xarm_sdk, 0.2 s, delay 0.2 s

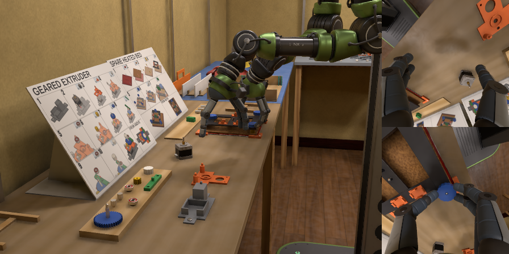R 320 77 47, -2 0 -100, -92 39 2, 27, tips 0 -21 143, 12 23 146, -12 23 145. L 370 328 96, 0 0 -100, 71 71 0, 122, tips 0 70 146, 12 -69 147, -12 -69 147. Base. Camera 146 1482 444, 26 -93 -28, -97 -26 -2
right.set_servo_cartesian([320.2, 77.3, 47.3, 179.0, -0.5, -112.7])
right.set_gripper_position(182)
right.move_thumb(0.0, -21.4, 143.2)
right.move_index(11.5, 22.6, 145.7)
right.move_middle(-11.5, 22.8, 145.3)
left.set_servo_cartesian([369.6, 328.2, 96.5, 179.9, 0.2, 135.0])
left.set_gripper_position(819)
left.move_thumb(0.0, 70.0, 145.8)
left.move_index(11.5, -68.6, 147.0)
left.move_middle(-11.5, -68.6, 146.8)
base.move(0.0, 0.0, 0.0)

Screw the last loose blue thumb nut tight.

right.set_servo_cartesian([319.5, 76.3, 47.8, 179.1, -0.5, -113.5])
right.set_gripper_position(98)
right.move_thumb(0.0, -22.5, 143.3)
right.move_index(11.5, 23.5, 145.8)
right.move_middle(-11.5, 24.0, 145.4)
left.set_servo_cartesian([369.6, 327.9, 96.6, 179.8, 0.2, 135.0])
left.move_index(11.5, -69.3, 147.0)
left.move_middle(-11.5, -69.3, 146.9)
base.move(0.0, 0.2, 0.0)
